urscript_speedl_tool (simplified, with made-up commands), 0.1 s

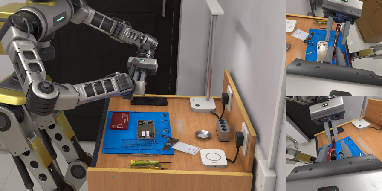R -12 658 1648, 21 42 88, 97 0 -23, 40. L -5 664 1684, -19 60 -77, -97 0 24, 12. Base. Camera 825, 1 38 92, 100 -3 0

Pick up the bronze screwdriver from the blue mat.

right: speedl(in_tool([0.000, 0.000, 0.000, 0.00, 0.00, 0.00]), a=5)
right: rq_move(163)
left: speedl(in_tool([0.000, 0.000, 0.000, 0.00, 0.00, 0.00]), a=5)
left: rq_move(255)
set_base([0.000, 0.000, 0.00])
